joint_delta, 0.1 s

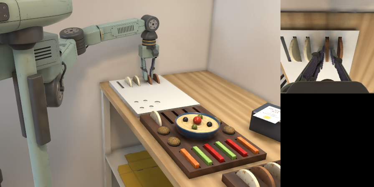R joints -39 99 87 65 83 97 94, 858 62 49, 0 0 -100, 85 -52 0, 20. Torso joints 618. Base. Camera -270 -729 517, 74 55 -38, 60 -80 2

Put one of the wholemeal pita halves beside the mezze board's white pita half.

R499498501503501497498500 B500500500
